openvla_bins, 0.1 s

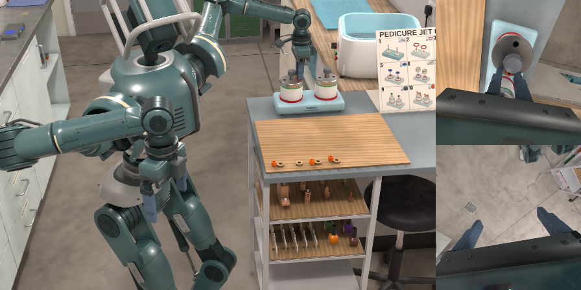R -108 119 1230, 4 85 53, 46 -48 74, 110. L 297 -257 2088, 4 85 53, -7 -53 85, 23. Base. Camera 1040, -4 -85 -53

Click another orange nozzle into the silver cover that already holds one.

128 128 128 128 128 128 255 128 120 123 128 128 128 54 128 128 128
